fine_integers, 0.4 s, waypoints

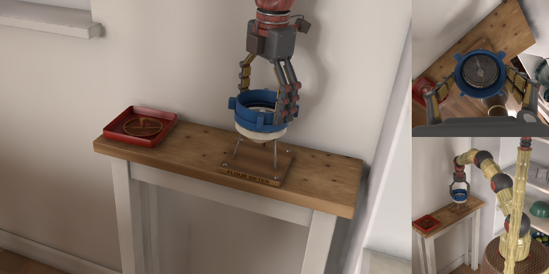R 694 -428 141, 0 0 -100, -71 -70 0, 114. Camera -123 -457 538, 85 15 -50, 19 -98 3
69446,-42816,14137,-28944,12096,12,11431

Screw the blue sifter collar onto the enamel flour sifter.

69458,-42951,13413,-28933,12120,25,10003
